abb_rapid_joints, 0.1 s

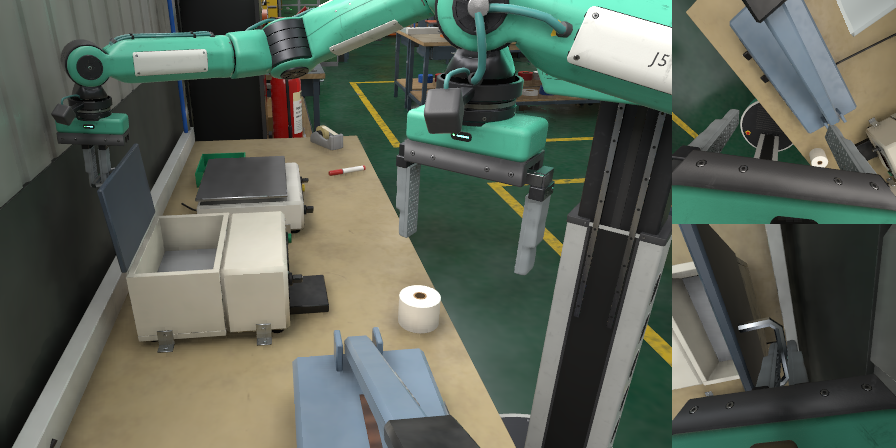R joints 33 61 -17 57 58 -88 -66, 554 -754 284, 6 -5 -100, 71 -70 8, 10. L joints 70 12 -70 90 70 -105 72, 578 -21 400, 0 0 -100, 0 -100 0, 110. Torso joints 890. Camera 1009 174 634, -70 -57 -43, -63 78 -1
T_ROB_R: MoveAbsJ [33.0,60.8,-17.2,57.5,57.6,-87.6,-65.6], vmax, fine, tool0;
T_ROB_R: g_MoveTo 9.8;
T_ROB_L: MoveAbsJ [70.4,12.4,-70.2,90.5,70.3,-104.6,72.2], vmax, fine, tool0;
T_ROB_L: g_MoveTo 110.0;
Set_torso [889.6];

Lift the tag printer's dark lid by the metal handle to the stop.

T_ROB_R: MoveAbsJ [32.6,61.0,-17.0,57.7,57.5,-87.4,-65.6], vmax, fine, tool0;
T_ROB_R: g_MoveTo 25.8;
